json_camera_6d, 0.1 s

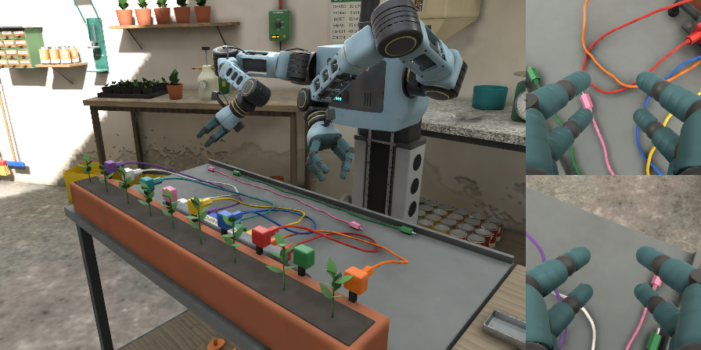R -174 -121 1321, -70 55 46, 32 -33 89, 36, tips 19 -26 131, 19 26 131, -19 27 131, -19 -27 131. L 171 -9 998, 17 86 -48, -98 9 -18, 36, tips 19 26 131, 19 -26 131, -19 -27 131, -19 26 131. Base. Camera 478, -3 -94 -34
{"right": {"position": [-0.174, -0.121, 1.321], "rotation": [-0.639, -0.768, -0.053, 0.323, -0.329, 0.887], "gripper": 0.036, "thumb": [0.019, -0.026, 0.131], "index": [0.019, 0.026, 0.131], "middle": [-0.019, 0.027, 0.131], "ring": [-0.019, -0.027, 0.131]}, "left": {"position": [0.171, -0.009, 0.998], "rotation": [0.109, -0.503, -0.857, -0.980, 0.092, -0.178], "gripper": 0.036, "thumb": [0.019, 0.026, 0.131], "index": [0.019, -0.026, 0.131], "middle": [-0.019, -0.027, 0.131], "ring": [-0.019, 0.026, 0.131]}, "base": [0.000, 0.000, 0.000]}

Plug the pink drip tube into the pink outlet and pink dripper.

{"right": {"position": [-0.170, -0.123, 1.369], "rotation": [-0.576, -0.815, 0.060, 0.520, -0.308, 0.797], "gripper": 0.036, "thumb": [0.019, -0.026, 0.131], "index": [0.019, 0.026, 0.131], "middle": [-0.019, 0.027, 0.130], "ring": [-0.019, -0.027, 0.131]}, "left": {"position": [0.203, 0.000, 1.002], "rotation": [0.222, -0.525, -0.821, -0.924, 0.156, -0.350], "gripper": 0.036, "thumb": [0.019, 0.026, 0.131], "index": [0.019, -0.026, 0.131], "middle": [-0.019, -0.027, 0.132], "ring": [-0.019, 0.026, 0.131]}, "base": [0.000, 0.000, 0.000]}
